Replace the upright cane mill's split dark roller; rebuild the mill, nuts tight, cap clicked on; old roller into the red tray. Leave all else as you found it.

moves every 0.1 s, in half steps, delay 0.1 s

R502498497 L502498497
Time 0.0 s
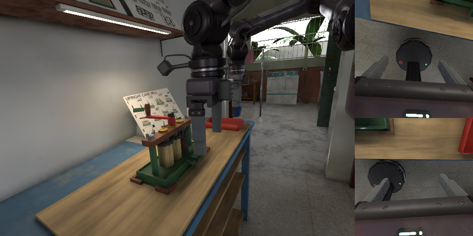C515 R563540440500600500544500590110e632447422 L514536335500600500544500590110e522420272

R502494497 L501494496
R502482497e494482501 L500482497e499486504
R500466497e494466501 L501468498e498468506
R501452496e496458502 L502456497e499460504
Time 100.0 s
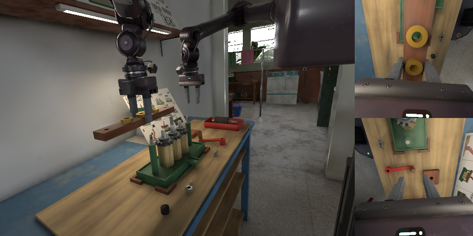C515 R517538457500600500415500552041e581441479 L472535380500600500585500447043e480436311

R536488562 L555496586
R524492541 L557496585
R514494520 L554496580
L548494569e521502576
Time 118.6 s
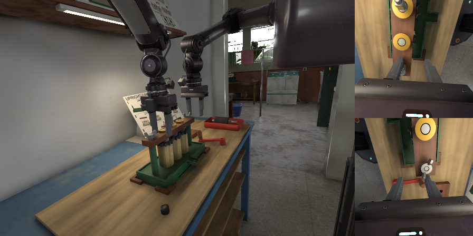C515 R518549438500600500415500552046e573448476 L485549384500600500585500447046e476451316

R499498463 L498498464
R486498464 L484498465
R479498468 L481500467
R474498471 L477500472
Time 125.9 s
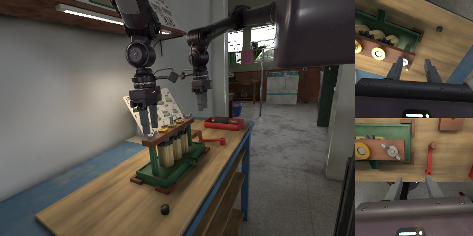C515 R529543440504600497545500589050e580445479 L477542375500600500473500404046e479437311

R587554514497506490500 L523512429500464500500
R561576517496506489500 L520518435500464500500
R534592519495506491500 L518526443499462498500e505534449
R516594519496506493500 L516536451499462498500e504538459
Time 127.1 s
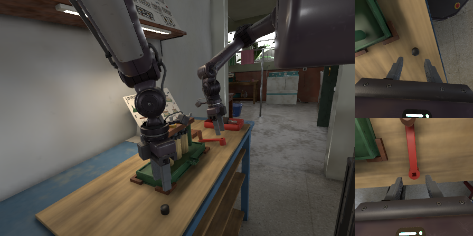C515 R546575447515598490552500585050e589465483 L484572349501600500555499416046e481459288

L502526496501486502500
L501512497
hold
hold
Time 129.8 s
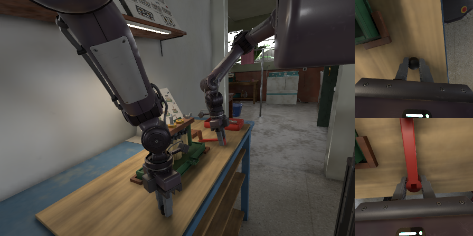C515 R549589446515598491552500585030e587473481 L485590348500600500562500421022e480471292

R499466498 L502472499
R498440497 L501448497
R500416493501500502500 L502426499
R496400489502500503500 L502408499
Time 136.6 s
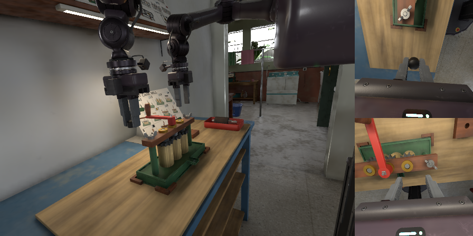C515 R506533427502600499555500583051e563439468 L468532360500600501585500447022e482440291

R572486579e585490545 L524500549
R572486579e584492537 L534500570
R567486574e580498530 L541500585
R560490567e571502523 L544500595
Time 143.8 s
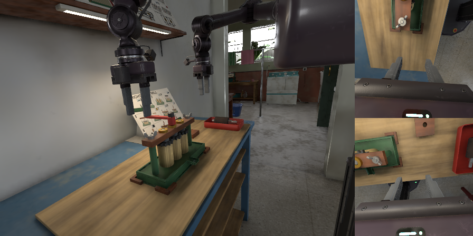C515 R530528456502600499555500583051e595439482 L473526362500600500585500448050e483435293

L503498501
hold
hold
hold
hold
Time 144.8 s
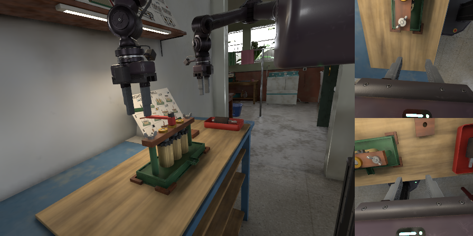C515 R530528456502600499555500583051e595438482 L473526363500600500585500448050e483435293

done
